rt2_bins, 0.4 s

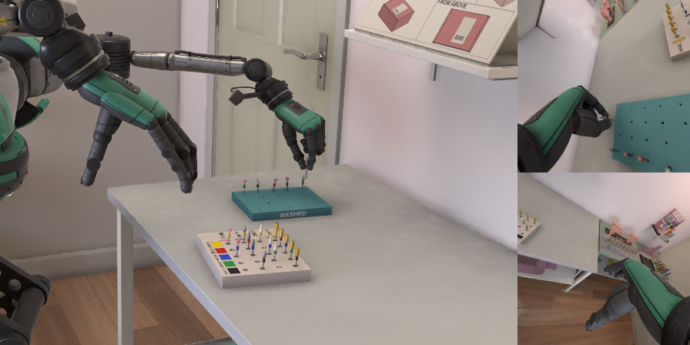R 370 -418 294, 0 0 -100, 100 0 0, 96, tips 15 -12 123, 21 106 124, 4 106 125, -13 107 122, -28 104 102. L 676 316 97, 20 4 -98, -71 69 -12, 0, tips 15 -39 125, 16 -56 125, 7 -44 73, -10 -40 65, -21 -39 58. Camera 437 -1421 614, 8 95 -30, 100 -7 4

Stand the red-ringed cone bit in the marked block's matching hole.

0 128 128 128 128 128 128 0 128 128 128 128 128 128 128 128 128 128 128 128 128 128 128 102 57 131 129 128 140 255 128 128 128 128 128 128 128 128 128 128 128 128 128 128 128
